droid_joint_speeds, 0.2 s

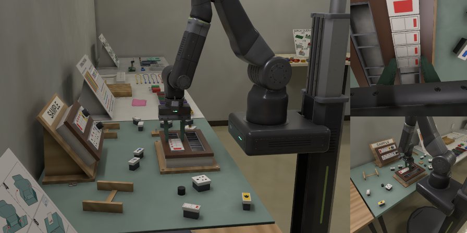R joints -11 43 117 0 19 -79, 399 1 73, 0 0 -100, 100 0 0, 44. Torso joints 506. Base. Camera 552 1292 544, -11 -95 -29, -99 12 -1

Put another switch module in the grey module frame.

[0.00, -0.01, 0.00, -0.01, 0.01, 0.02, 0.51, 0.003, 0.000, 0.000, 0.00]
